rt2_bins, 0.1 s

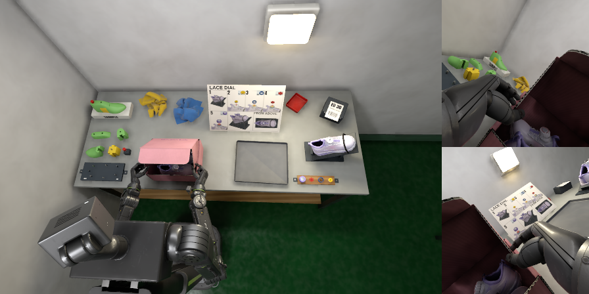R 441 -128 173, 75 60 -27, 63 -78 0, 1, tips 13 30 105, 15 48 106, 6 38 53, -9 36 47, -18 35 43. L 443 130 173, 73 -62 -28, -64 -77 0, 18, tips 12 -25 104, 17 -56 106, 3 -54 105, -10 -50 102, -23 -53 92. Base. Camera 64 -358 1389, 37 8 -93, 4 -100 -7

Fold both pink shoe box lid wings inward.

0 128 128 128 128 128 128 255 128 128 128 128 128 128 128 128 128 128 128 128 128 128 128 122 136 133 128 128 128 154 128 128 128 128 130 128 128 128 128 128 128 128 128 128 128 128 128 128
